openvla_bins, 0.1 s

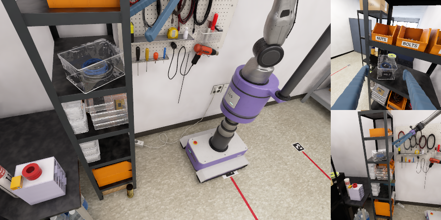R -135 -366 795, -69 71 -8, -66 -59 46, 176. Camera 1119, 10 -69 -72

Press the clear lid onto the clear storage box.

done
